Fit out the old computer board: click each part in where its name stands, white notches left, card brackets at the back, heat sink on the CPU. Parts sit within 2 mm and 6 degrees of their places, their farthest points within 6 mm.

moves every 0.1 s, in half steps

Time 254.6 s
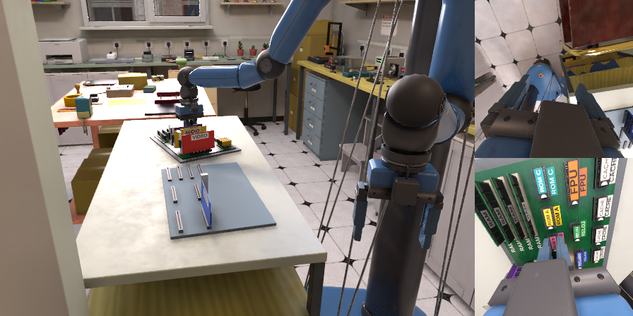C521 R458610590500600501586500551014e530536558 L565585380499600499402500522094e613547442

hold
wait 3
R500494500498502499510
R500494500498502499509
R500494500499500502500
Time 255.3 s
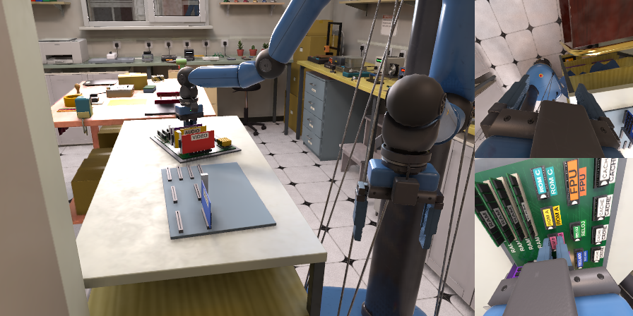C521 R458610590500600500586500551014e529535559 L565585380499600499402499522094e613547442

hold
hold
hold
R503494499
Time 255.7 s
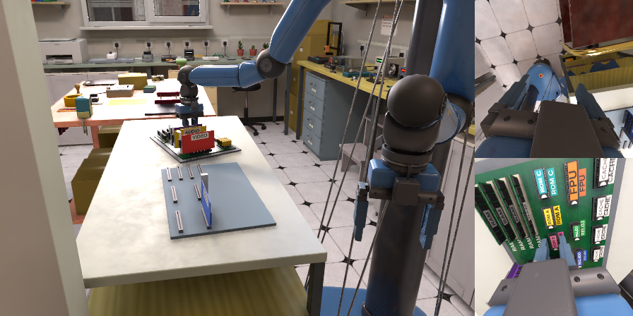C521 R458609590500600500586500551023e530535559 L565585380499600499402499522094e613547442

R501480498
R503458492500500500495
R503430483
R505418473
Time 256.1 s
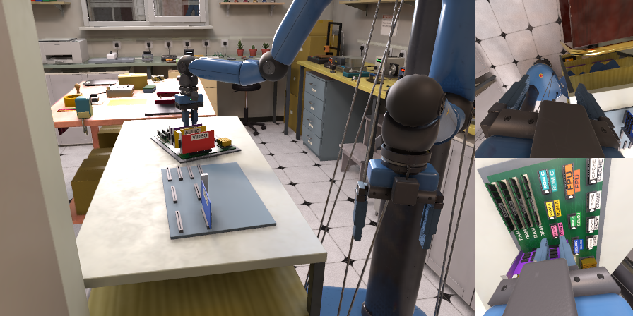C521 R458597588499600500586501551023e532537557 L565585380499600499402500522094e613547442

R507426462
R511448445
R514476421
R517492405499502497500
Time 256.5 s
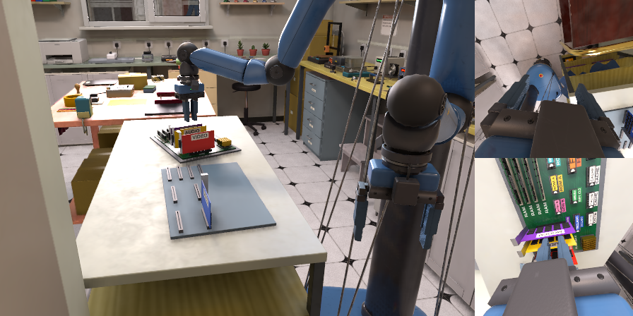C521 R461588574499600500586500550018e536540552 L565585380499600499402499522094e613547442

R518498396499504497500
R518500396500506500500
R518500396500508500500
R518498396498508499500
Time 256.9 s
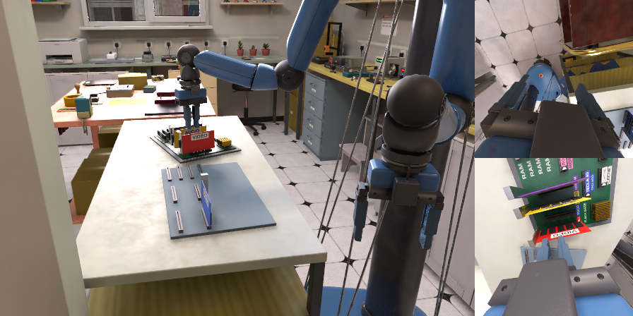C521 R465588550500600501589500546018e542542544 L565585380499600499402499522094e613547442

R518498396497508501500
R518500396497510501500
R518500396498510499500
R516498395500508500500
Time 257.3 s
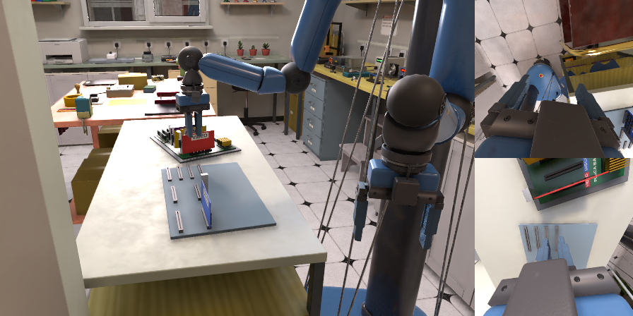C521 R469587527500600500592500539018e546544538 L565585380499600499402499522094e613547442

R519498394500508500500
R518498396498510499500
R518498396498510499500
R518498396498508499500
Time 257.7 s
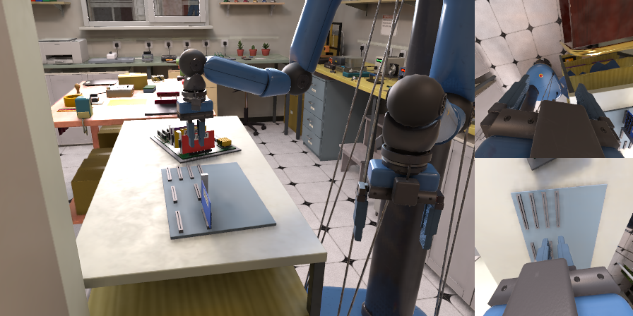C521 R472587506500600501594500534018e546543532 L565585380499600499402499522094e613547442

R516498395499508502500
R516500395499508502500
R516498395498508499500
R518498396498510499500
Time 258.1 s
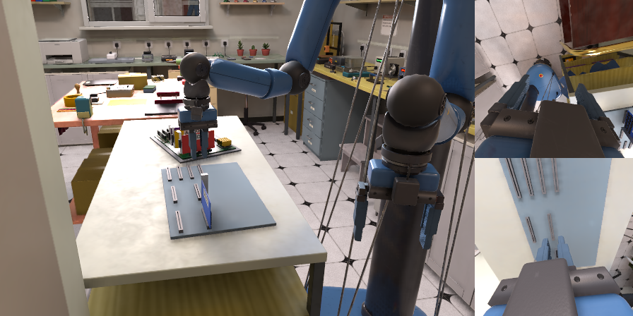C521 R477587480500600501596500527018e543541524 L565585380499600499402499522094e613547442

R518498396497510501500
R517498397
R517500397500502500500
R516506406
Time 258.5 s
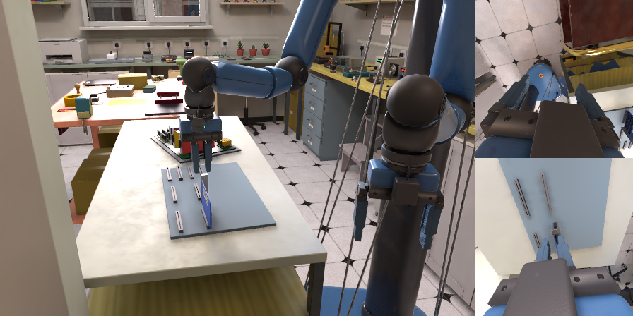C521 R481587457500600501597500523018e539537513 L565585380499600499402499522094e613547442

R514510421
R508514441
R505514461
R504512479
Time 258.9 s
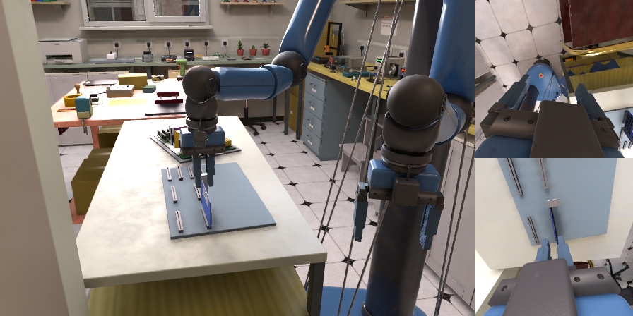C521 R483590445500600501597500523018e537532505 L565585380499600499402499522094e613547442

R501508491
R501504498
hold
R500500500
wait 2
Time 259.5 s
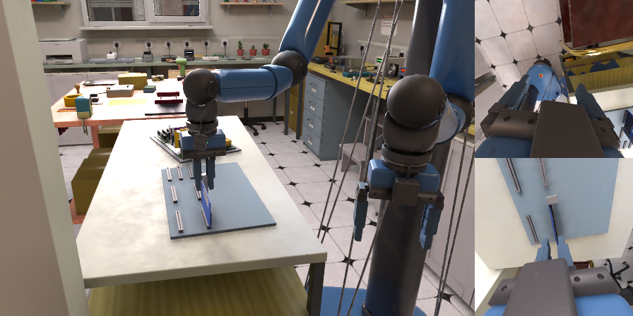C521 R483591445500600500597500523018e536532504 L565585380499600499402499522094e613547442

R502504504
R503510507
R501516506
R501518503
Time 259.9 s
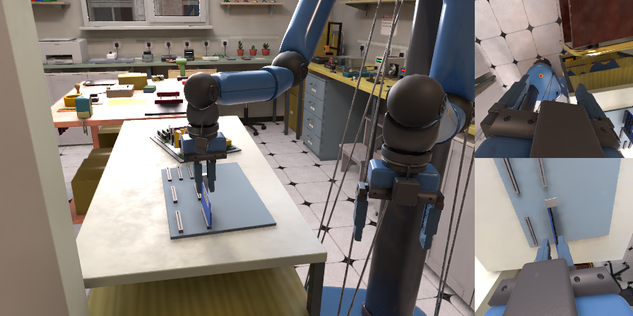C521 R483594445500600500597500523018e537532505 L565585380499600499402499522094e613547442

R502520501
R502522501
R500518500
R500512500
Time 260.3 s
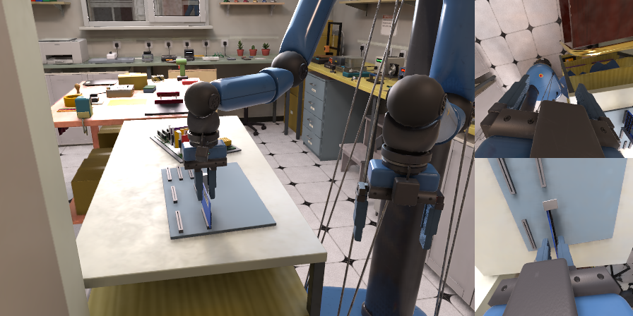C521 R483598446500600500597500523018e537532504 L565585380499600499402499522094e613547442

hold
hold
R500500500500500500482
hold
hold
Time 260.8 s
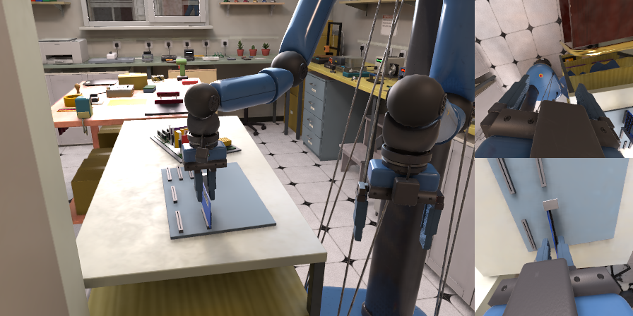C521 R483599445500600500597500523014e537532504 L565585380499600499402499522094e613547442

hold
hold
hold
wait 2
R499484502
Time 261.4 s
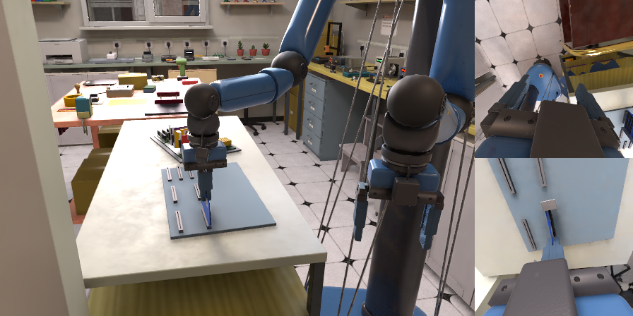C521 R483599445500600500597500523001e537532504 L565585380499600499402499522094e613547442

R495470504500498500500
R480464513500490500500
R461464525500482500500
R446468542500472500500
